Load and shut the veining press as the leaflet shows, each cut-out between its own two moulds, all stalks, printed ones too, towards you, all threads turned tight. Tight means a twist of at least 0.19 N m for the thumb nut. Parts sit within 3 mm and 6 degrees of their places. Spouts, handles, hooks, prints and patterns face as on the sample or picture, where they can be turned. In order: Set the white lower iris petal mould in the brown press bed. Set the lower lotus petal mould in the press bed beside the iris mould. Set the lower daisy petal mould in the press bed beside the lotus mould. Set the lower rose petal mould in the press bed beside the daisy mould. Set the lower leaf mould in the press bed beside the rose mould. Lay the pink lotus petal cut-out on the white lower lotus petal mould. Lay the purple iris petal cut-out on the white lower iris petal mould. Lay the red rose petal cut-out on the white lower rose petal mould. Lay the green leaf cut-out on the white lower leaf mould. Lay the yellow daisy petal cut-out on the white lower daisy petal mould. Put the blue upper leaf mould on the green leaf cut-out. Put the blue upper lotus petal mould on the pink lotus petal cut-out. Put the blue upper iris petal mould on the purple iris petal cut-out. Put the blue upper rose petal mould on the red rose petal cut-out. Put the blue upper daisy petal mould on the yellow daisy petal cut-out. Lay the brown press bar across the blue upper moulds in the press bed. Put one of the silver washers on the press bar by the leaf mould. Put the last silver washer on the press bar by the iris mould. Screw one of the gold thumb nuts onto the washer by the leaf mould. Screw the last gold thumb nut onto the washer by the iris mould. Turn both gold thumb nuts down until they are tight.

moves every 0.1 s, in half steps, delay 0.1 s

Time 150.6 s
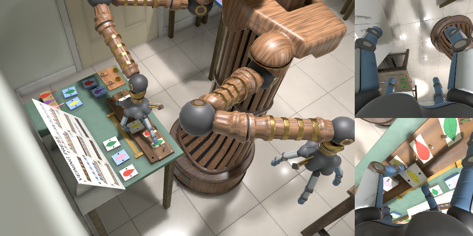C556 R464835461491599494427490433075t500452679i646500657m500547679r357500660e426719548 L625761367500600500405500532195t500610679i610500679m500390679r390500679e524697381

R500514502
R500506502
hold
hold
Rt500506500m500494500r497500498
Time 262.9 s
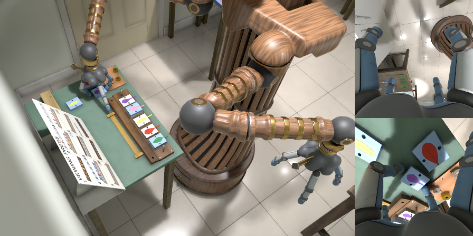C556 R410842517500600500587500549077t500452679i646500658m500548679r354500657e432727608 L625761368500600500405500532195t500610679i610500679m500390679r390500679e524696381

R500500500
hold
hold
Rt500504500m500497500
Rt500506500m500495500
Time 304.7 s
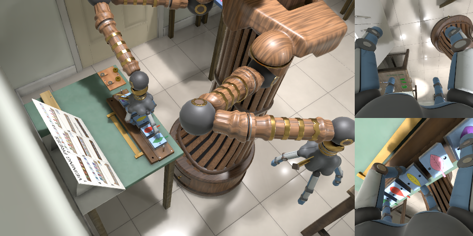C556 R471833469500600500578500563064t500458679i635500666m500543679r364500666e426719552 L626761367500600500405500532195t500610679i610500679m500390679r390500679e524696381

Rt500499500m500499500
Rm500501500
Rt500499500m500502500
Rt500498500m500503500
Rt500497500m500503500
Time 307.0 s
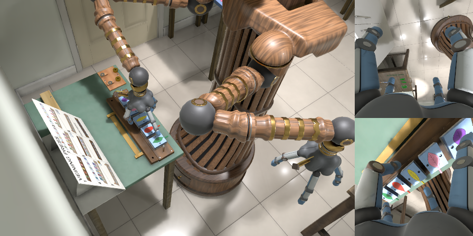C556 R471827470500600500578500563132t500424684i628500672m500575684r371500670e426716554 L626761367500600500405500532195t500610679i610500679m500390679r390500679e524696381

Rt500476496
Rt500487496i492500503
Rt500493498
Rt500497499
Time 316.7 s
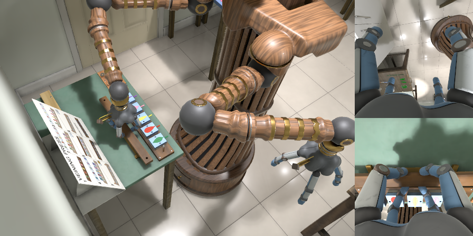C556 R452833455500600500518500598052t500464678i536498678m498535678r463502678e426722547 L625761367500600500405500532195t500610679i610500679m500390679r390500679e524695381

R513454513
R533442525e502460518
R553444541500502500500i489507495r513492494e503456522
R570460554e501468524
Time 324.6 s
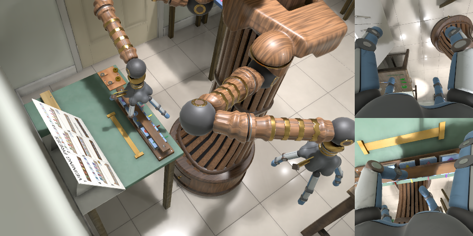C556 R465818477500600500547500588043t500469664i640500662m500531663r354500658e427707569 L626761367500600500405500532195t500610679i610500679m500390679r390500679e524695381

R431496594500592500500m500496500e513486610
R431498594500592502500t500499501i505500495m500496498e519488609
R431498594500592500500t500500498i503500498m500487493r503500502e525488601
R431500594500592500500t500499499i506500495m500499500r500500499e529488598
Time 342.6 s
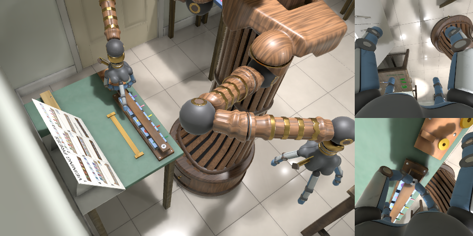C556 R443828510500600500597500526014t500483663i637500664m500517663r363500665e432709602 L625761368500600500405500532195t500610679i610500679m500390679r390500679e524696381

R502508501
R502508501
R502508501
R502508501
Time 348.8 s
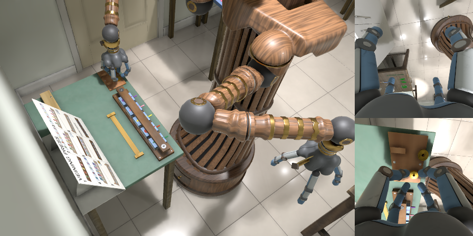C556 R434833539501600500600499491039t500471679i529500679m500529679r471500679e445709628 L625761368500600500405500532195t500610679i610500679m500390679r390500679e524696381

hold
R502510500
R502522500e490514490
R502526500
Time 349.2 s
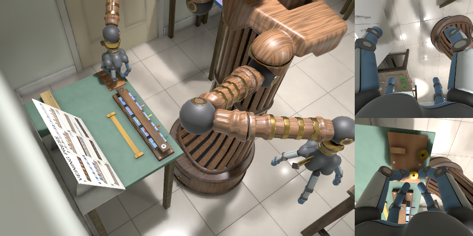C556 R435835539500600500600500491039t500471679i529500679m500529679r471500679e445711627 L625761368500600500405500532195t500610679i610500679m500390679r390500679e524696381

R502524500
R502520500
R502514501
hold
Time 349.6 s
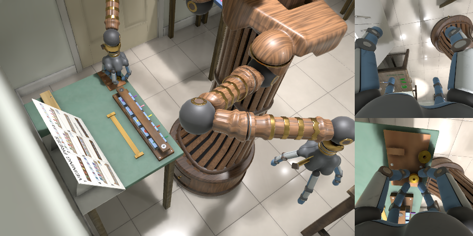C556 R435840539500600500600500491039t500471679i529500679m500529679r471500679e443714627 L625761368500600500405500532195t500610679i610500679m500390679r390500679e524695381

R502502501
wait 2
Rt500502500i498500500m500497500r503500500
Rt500505500i496500500m500495500r505500500
Ri495500500
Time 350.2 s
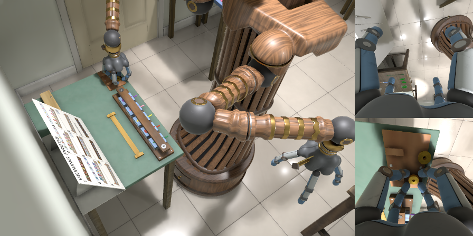C556 R435841539500600500600500491036t500472679i529500679m500528679r472500679e443715627 L625761368500600500405500532195t500610679i610500679m500390679r390500679e524695381

Rt500505500i495500500m500495500r505500500
Rt500505500i495500500m500495500r505500500
Rt500505500i495500500m500495500r505500500
Rt500502500i495500500m500495500r505500500
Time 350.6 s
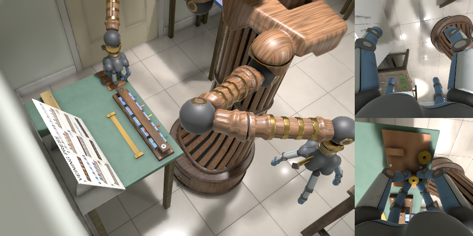C556 R435841539500600500600500491025t500478679i523500679m500522679r478500679e443715627 L625761368500600500405500532195t500610679i610500679m500390679r390500679e524695381

Ri498500499m499498499r502500499
Rt500504498i495500497m499494497r505500497
hold
R500498502i496500498m500495497
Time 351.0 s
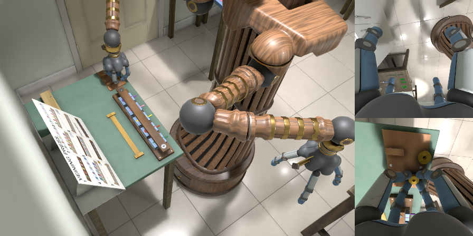C556 R435841539500600500600500491023t500479679i521500679m500521679r478500679e443715627 L625761368500600500405500532195t500610679i610500679m500390679r390500679e524696381

R502488501
R502478500
R502472500
R502474500
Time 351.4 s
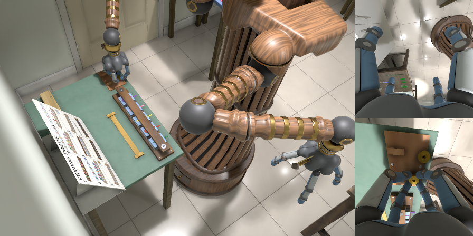C556 R435837539500600500600500491023t500479679i521500679m500521679r479500679e444712627 L625761368500600500405500532195t500610679i610500679m500390679r390500679e524695381

hold
R502496501
hold
hold
R505480495500496500500
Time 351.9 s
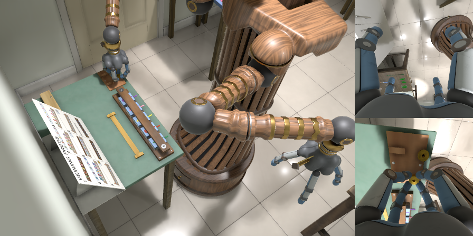C556 R435835539500600500600500491023t500479679i521500679m500521679r479500679e445711628 L625761368500600500405500532195t500610679i610500679m500390679r390500679e524695381

R512460483500492500500e498470484
R527450457500480500500e486464464
R543448430500466500500e472472443
R553454410500454500500e461480421
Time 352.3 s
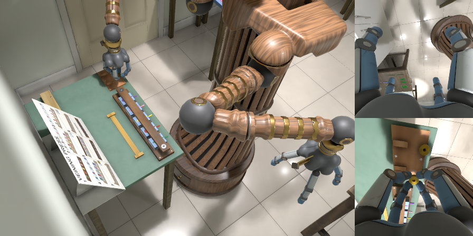C556 R439827532500600500600500502023t500479679i521500679m500521679r479500679e442704621 L625761368500600500405500532195t500610679i610500679m500390679r390500679e524695381

R561466400500450500500e455492404
R564474397500448500500e455500393
R564480395500446500500e456506389
R566484394500446500500e460510382
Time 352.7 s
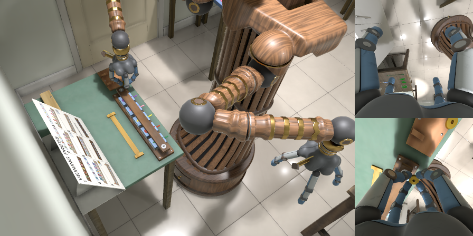C556 R451820510500600500592500540023t500479679i521500679m500521679r479500679e433703598 L625761368500600500405500532195t500610679i610500679m500390679r390500679e523696381

R566486394500448498500e469512374
R566490394500448498500e477514372
R566492394498446499500e484518376
R564494395498446500500e492520375
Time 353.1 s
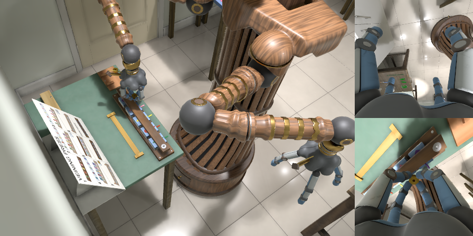C556 R465818487500600501569499573023t500479679i521500679m500521679r479500679e427705570 L625761367500600500405500532195t500610679i610500679m500390679r390500679e524696381

R564494397498446500500e500520375
R566496396498446500500e508520375
R564498397498448500500e515524379
R564498395498448499500e524526382
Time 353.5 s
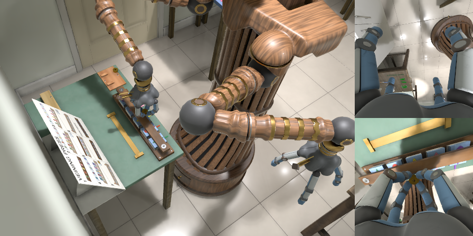C556 R479817463500600501533499594023t500479679i521500679m500521679r479500679e429709542 L626761367500600500405500532195t500610679i610500679m500390679r390500679e524696381

R564500397498446499500e529526387
R563504399498448500500t500504498m500496499e536526389
R558508405498452500500e538530399
R550514423498460500500e534532418
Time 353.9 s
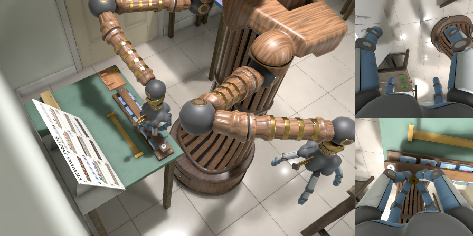C556 R493818440500600501494499600023t500479679i521500679m500522679r479500679e437715517 L626761367500600500405500532195t500610679i610500679m500390679r390500679e524695381

R536520444498470500500e526530443
R520520471496482499500e517520467
R508518490e506516488
R500508500498500500500
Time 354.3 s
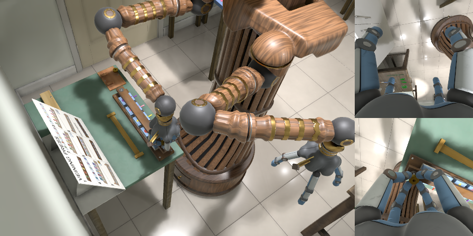C556 R500822429500600500474500597023t500479679i521500679m500522680r479500679e441719508 L626761367500600500405500532195t500610679i610500679m500390679r390500679e523696381

hold
hold
R501502504
R499504504
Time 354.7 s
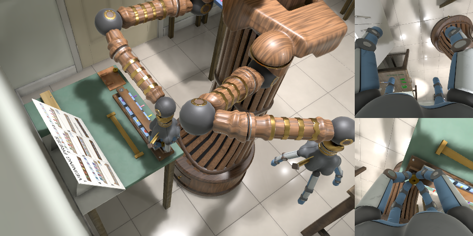C556 R500823429500600500475500597023t500479679i521500679m500522680r479500679e441719508 L626761367500600500405500532195t500610679i610500679m500390679r390500679e524696381

R499506504
R500508502m500495497
hold
hold
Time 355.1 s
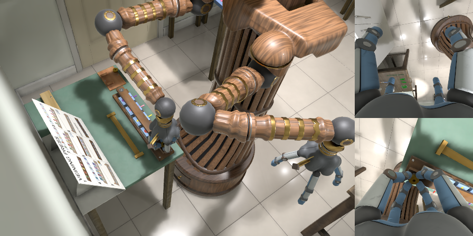C556 R499825429500600500475500597023t500479679i521500679m500522679r479500679e441720508 L625761367500600500405500532195t500610679i610500679m500390679r390500679e524696381

R500500502498522500500t500504498i495499497m500493497r507500497 Lt500497500i497500500m500503500r503500500
R500498502498548500500t500506497i492499496m500491496r509500496e500500500 Lt500492500i491500500m500509500r509500500
R500498502500572500500m500490496 Lt500488500i488500500m500512500r512500500
R500498502500586500500i492500496e503498495 Lt500490500i489500500m500511500r511500500
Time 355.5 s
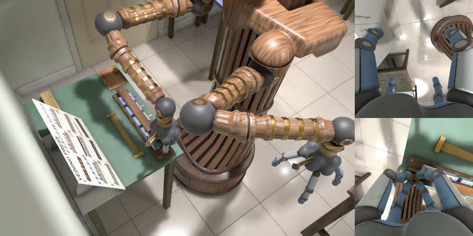C556 R499825429500600500499500600023t500479679i521500679m501522679r479501679e441720508 L626761367500600500405500532187t500604679i603500679m500397679r397500679e524696381

R500498502500592500500r509499496 Lt500493500i489500500m500511500r511500500
R500498502500592500500e501498498 Lt500495500i489500500m500511500r511500500
R500498502500592500500 Lt500495500i489500500m500511500r511500500
R500498502500592500500e501496498 Lt500494500i489500500m500511500r511500500
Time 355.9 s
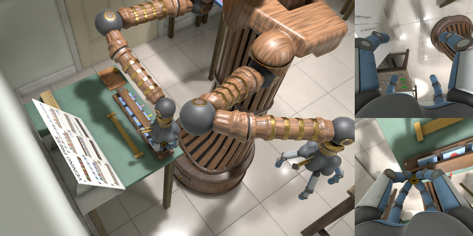C556 R499825429500600500563500578022t500480679i521500679m501521679r479501679e441720508 L626761367500600500405500532162t500593679i589500679m500411679r412500679e524695381

R500498502500594500500 Lt500492500i489500500m500511500r511500500
R502498501500594500500i492501496m498491495r508498496e501496498 Lt500491500i489500500m500511500r511500500
R500498502500592500500 Lt500491500i488500500m500512500r512500500
R500498502500592502500e506496492 Lt500491500i488500500m500512500r512500500
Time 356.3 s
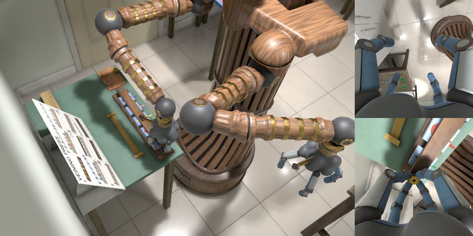C556 R499825429500600500598500518022t500479679i522499679m501521679r480500679e441719508 L625761367500600500405500532138t500583679i575500679m500425679r425500679e523695381

R502498501500592502500 Lt500491500i495500500m500505500r505500500
R502498501500592500500e501498498 Lt500491500i495500500m500505500r505500500
R500498502500592498500 Lt500491500
R500498502500594500500e501496498 Lt500499500i496500500m500504500r504500500
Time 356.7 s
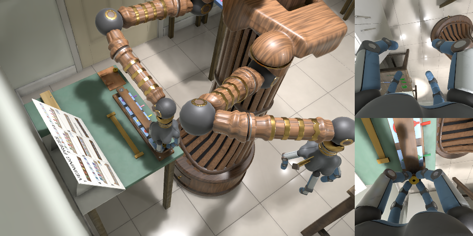C556 R499825429500600500587500451022t500479679i522500679m501521679r480500679e442718507 L625761367500600500405500532118t500571679i566500679m500434679r434500679e524695381

R502498501500596500500 Lt500499500i499500500m500501500r501500500
R502498501500598500500e503492497
R500498502498598500500 Lt500495499i495500499m500505499r505500499
R500498502498596500500e501498498 Lt500495500i501500500m500499500r499500500
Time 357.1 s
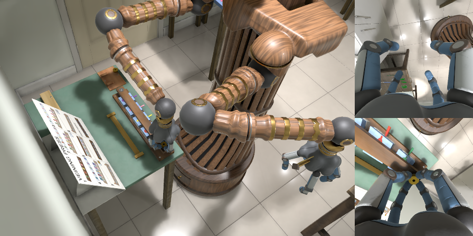C556 R499825429500600501532501405022t500479679i521499678m500521678r479499679e442716507 L625761367500600500405500532113t500569679i564500679m500436679r436500679e524696381

R500498502500596500500e501498498 Li496500499m500504499r504500499
R500498502500596500500e501498498 Lt500499500i503500500m500497500r497500500
R500498502500596500500e501498498 Li502500500m500498500r498500500
R500498502500594498500e503492497
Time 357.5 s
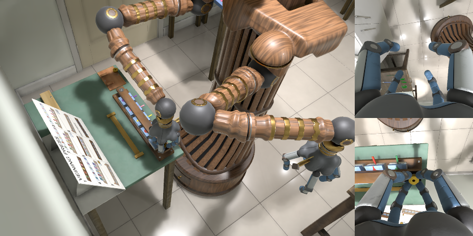C556 R499825429500600501461500408022t500479679i521499678m500521679r479499679e443715506 L626761367500600500405500532107t500565679i563500678m500437678r437500678e524695381

R500498502498592499500
R502498501498592500500m500492496r509500495
R500498502500592500500e505494495
R500498502500592500500
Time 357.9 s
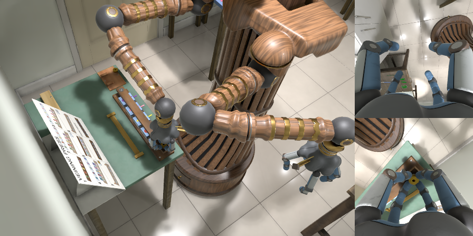C556 R499825429500600500410500455022t500479679i521500678m500521679r479500679e443713506 L625761368500600500405500532109t500565679i564500679m500436679r436500679e524696381

R500498502500594500500e503494497
R500498502498594500500
R500498502498592500500e503492497
R500498502500592500500
